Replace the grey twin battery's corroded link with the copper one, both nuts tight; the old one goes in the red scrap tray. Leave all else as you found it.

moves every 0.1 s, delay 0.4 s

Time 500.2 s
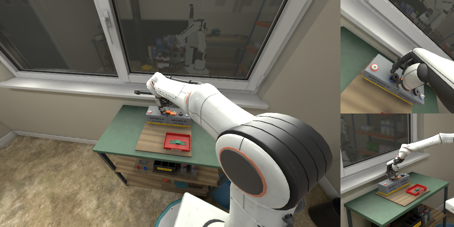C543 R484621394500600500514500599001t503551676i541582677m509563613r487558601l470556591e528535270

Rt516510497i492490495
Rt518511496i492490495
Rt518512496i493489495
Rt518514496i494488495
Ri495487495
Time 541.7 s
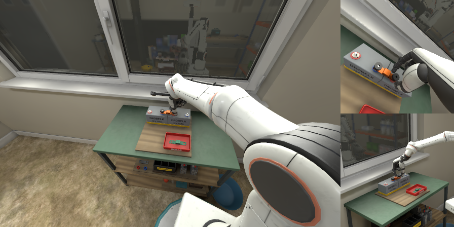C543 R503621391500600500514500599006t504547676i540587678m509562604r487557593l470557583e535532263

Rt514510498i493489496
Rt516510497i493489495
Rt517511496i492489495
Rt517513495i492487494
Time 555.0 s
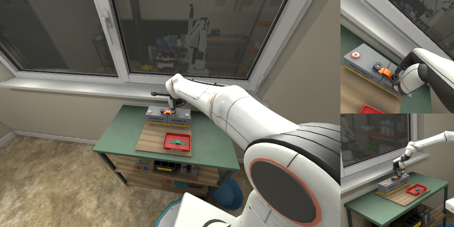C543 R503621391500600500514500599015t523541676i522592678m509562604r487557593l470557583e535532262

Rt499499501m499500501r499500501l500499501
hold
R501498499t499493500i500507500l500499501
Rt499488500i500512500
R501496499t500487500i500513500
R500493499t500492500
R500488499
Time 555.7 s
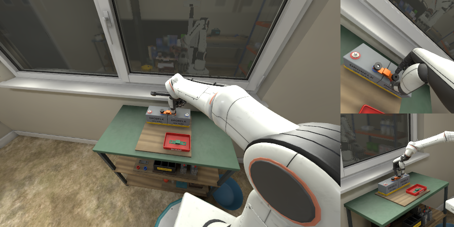C543 R503621391500600500514500599017t522539677i521593678m509562605r486556594l470556584e535532263

R500484499
R501479497
R501475494
R502471485
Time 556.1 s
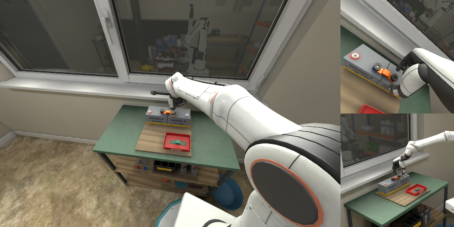C543 R503619391500600500514500599037t521526677i521607678m509562605r486556594l470556584e535532262

R503470472
R505474461
R505482455
R505489453
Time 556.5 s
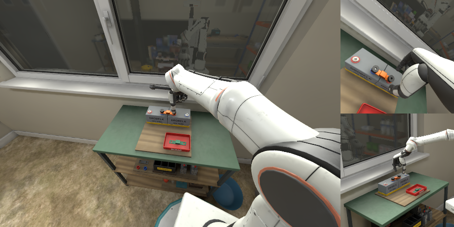C543 R503610389500600500514500599037t521526676i521607678m509562605r486556594l470556584e536531260

R505493455
R504495463
R503496473
R503498484
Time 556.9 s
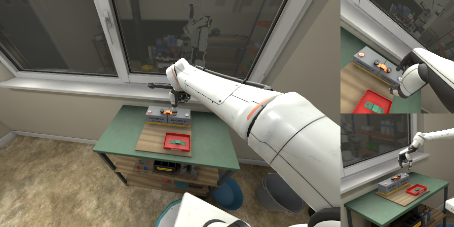C543 R505601373500600501514499599037t521526676i521607678m509562605r486556594l470556584e541529245

R502499493
hold
hold
R500500500
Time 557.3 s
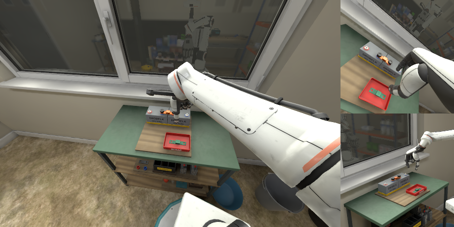C543 R506599359499600502514498599037t521526676i521607678m509562605r486556594l470556584e547530230

hold
hold
hold
hold
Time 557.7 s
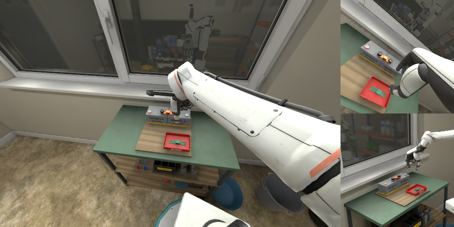C543 R506599358500600500514500599037t521526676i521607678m509562605r486556594l470556584e547530229

hold
hold
hold
hold
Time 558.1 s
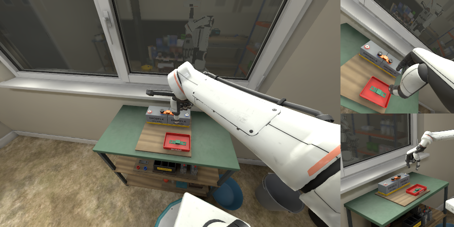C543 R506599358500600500514500599037t521526676i521607678m509562605r486556594l470556584e547530230

hold
hold
hold
hold
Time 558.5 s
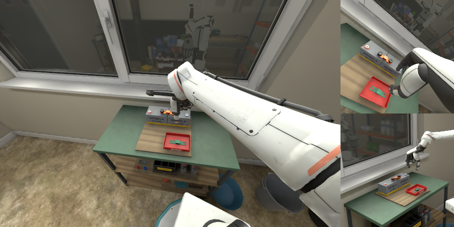C543 R506599358500600500514500599037t521526676i521607678m509562605r486556594l470556584e547530230

done
